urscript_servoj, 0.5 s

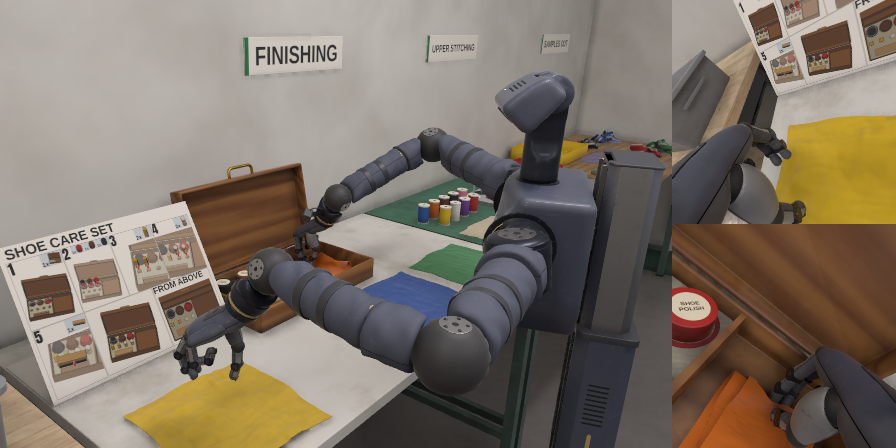R joints 105 42 -123 94 -116 58 -94, 620 -254 29, -6 3 -100, 93 -36 -7, 2, tips 14 34 123, 24 49 125, 7 51 124, -10 42 58, -22 41 54. L joints 82 82 -79 108 67 -64 42, 529 435 115, -1 -1 -100, -98 -19 1, 50, tips 15 -14 125, 24 -80 125, 6 -80 125, -10 -40 66, -21 -39 59. Torso joints 599. Base. Camera 85 1201 680, 28 -90 -33, -95 -31 3
servoj([1.8257, 0.7292, -2.1554, 1.6436, -2.0294, 1.0102, -1.6442]) # right
rq_move(251) # right
set_thumb([0.014, 0.034, 0.123]) # right
set_index([0.024, 0.049, 0.125]) # right
set_middle([0.007, 0.051, 0.124]) # right
set_ring([-0.010, 0.042, 0.058]) # right
set_little([-0.022, 0.041, 0.054]) # right
servoj([1.4374, 1.4245, -1.3858, 1.8796, 1.1656, -1.1225, 0.7253]) # left
rq_move(121) # left
set_thumb([0.015, -0.014, 0.125]) # left
set_index([0.024, -0.080, 0.125]) # left
set_middle([0.006, -0.080, 0.125]) # left
set_ring([-0.010, -0.040, 0.066]) # left
set_little([-0.021, -0.039, 0.059]) # left
set_torso([0.599])
set_base([0.000, 0.000, 0.0000])

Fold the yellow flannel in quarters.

rq_move(194) # right
set_thumb([0.015, 0.028, 0.124]) # right
set_index([0.024, 0.065, 0.125]) # right
set_middle([0.006, 0.065, 0.125]) # right
set_ring([-0.010, 0.041, 0.064]) # right
set_little([-0.021, 0.040, 0.059]) # right
set_thumb([0.015, -0.014, 0.124]) # left
set_base([0.000, 0.000, -0.0003])
